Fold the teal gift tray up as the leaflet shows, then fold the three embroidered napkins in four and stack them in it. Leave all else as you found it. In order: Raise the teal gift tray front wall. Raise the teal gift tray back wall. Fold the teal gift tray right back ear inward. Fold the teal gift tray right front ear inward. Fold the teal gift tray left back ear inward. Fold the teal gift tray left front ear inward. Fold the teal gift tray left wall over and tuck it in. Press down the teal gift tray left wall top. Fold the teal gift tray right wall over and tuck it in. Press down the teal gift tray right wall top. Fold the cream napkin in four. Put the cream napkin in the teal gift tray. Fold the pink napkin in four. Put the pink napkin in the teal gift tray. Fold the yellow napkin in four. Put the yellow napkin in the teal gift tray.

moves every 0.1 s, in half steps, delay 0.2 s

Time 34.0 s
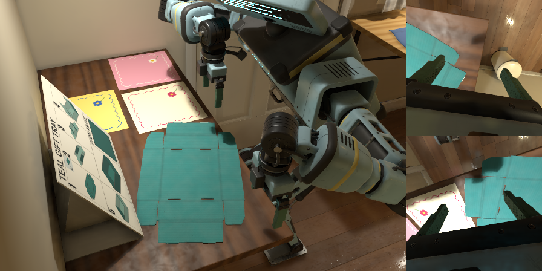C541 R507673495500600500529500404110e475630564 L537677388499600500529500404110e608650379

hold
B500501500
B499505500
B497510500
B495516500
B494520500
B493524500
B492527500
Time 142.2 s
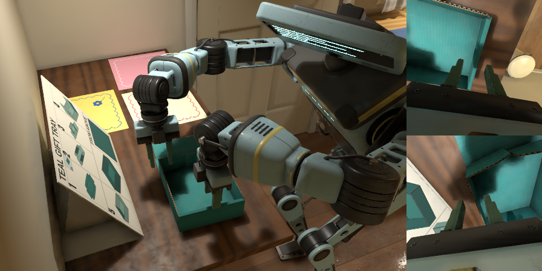C541 R472686434508598480598496519044e506644511 L506684401500600500532500405047e567624356

R501496551513530500500 L492500525e488490519
R503496551515530500506 L492502525500500500504e488490519
R506496548514530502500 L493504523e487498517
R507498546512530502506 L493510523500500500505
R509500540513530500500 L491512522
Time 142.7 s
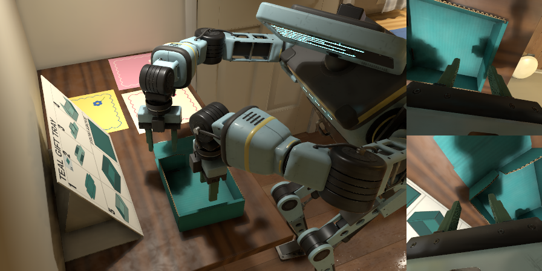C541 R472685447502600491599497489055e504641521 L503684408500600500532500405055e563623361

R509500534513530500504 L491514522500500500504
R510500528506532500500 L495518517
R511502524501532498505e500492529 L496518513
R512506522499532498500e500496529 L497518510
R512506522500532500505 L499518504
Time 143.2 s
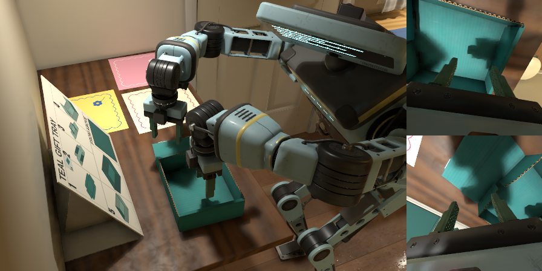C541 R475684457500600500592500460070e504639528 L501688414501600500532500405064e559625365

R515508519500532500500 L500520500
R516512517499532498505 L500522500
R515514519499532498500 L500524500
R514516517498532499504 L499526502
R512518516498534499500 L501526502
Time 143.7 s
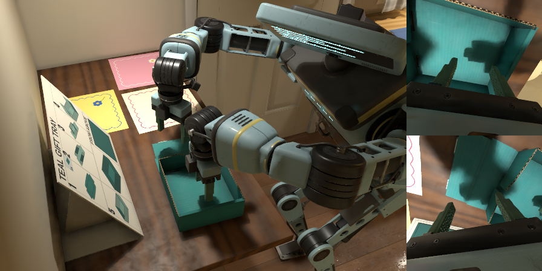C541 R479687462501600499575498434080e504641536 L501693415501600500532500405064e558628365

R512520516501534498505 L502526501
R510520516501532498500 L500526500e498504501
R509522513498532499505 L498526499
R504524514498532499500 L500524500
R502528513499530498500 L500524500
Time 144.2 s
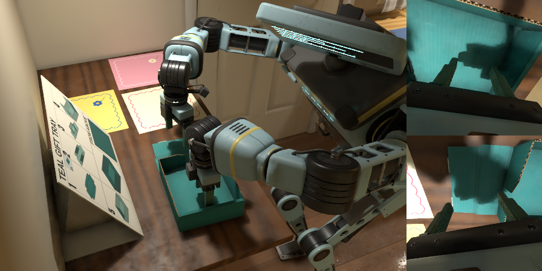C541 R482692467501600498551498414094e504644542 L501701415501600500532500405064e557630365

R499530510499522498500 L500522500
R500536508500512500500e501510511 L500518500
R498538508 L500514500
R496534505 L500518500
R497528503 L500520500
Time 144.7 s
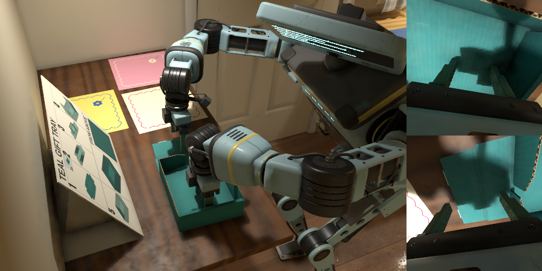C541 R482701470501600497532497405094e504647545 L501705415500600500532500405064e556633365

R498518501
R498508501
hold
hold
hold
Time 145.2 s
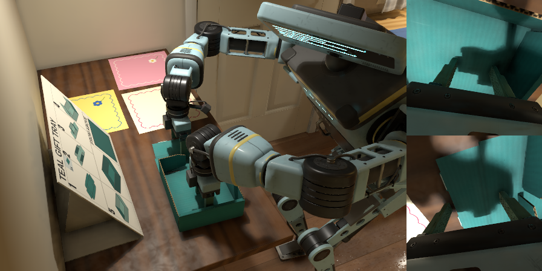C541 R482706471501600497532497405094e504650545 L501706415500600501532501405064e557633364

hold
R498506499
R498508499
R499508498
R499508496
R499506496
R500504494
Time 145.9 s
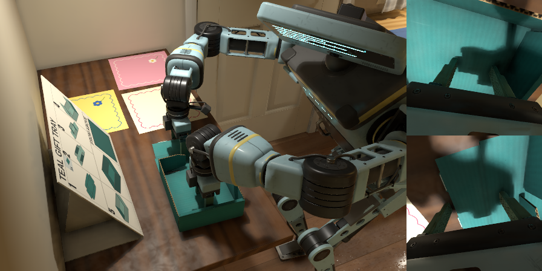C541 R482707470501600497532497405094e504650545 L501706415500600501532501405064e556633364

R500504492
R500504494
R499504496
hold
hold
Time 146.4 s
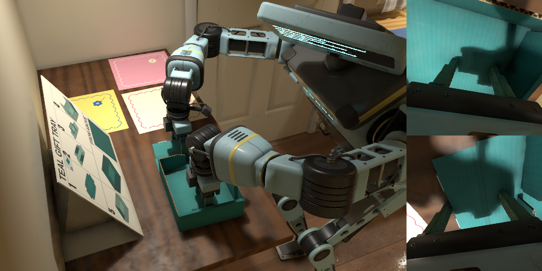C541 R482707469501600497532497405094e504650544 L501706415500600501532501405064e556633364

R499504496
R500502494
R500500494
R499498496
R499496496
R499494496
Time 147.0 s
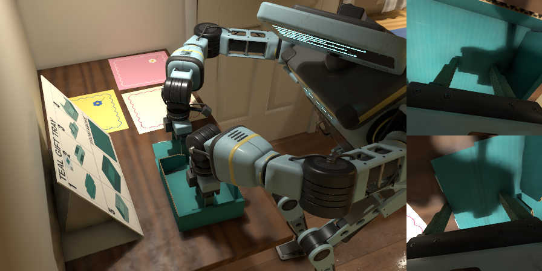C541 R483707469501600497532497405095e504650544 L501706415500600501532501405064e557633364

R500492494496500499500
R500488494494500498500
R500486494492500498500
R502482492490500497500
R503478490489500497500
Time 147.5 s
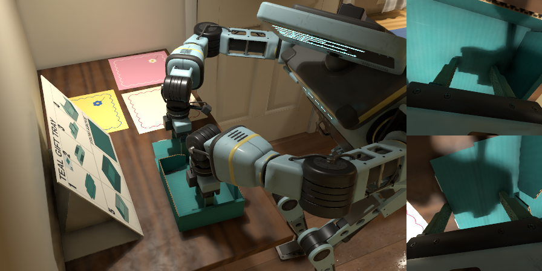C541 R483704469501600495532495405095e504650545 L501706415500600501532501405064e557633364

R503474489487498494500
R504470487485498493500
R505470485485500495500e503488511
R504482487489500497500e501492504
R503494490
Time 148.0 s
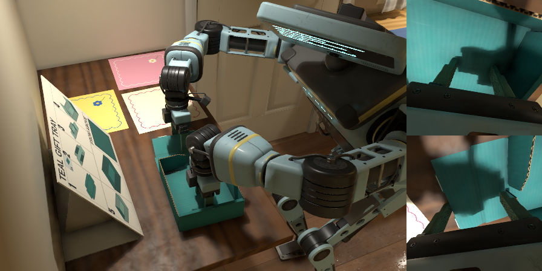C541 R483697468505599485532485406095e505648548 L501706415500600501532501405064e557633364

hold
hold
hold
R502488492491500495488
R503476490483500493477
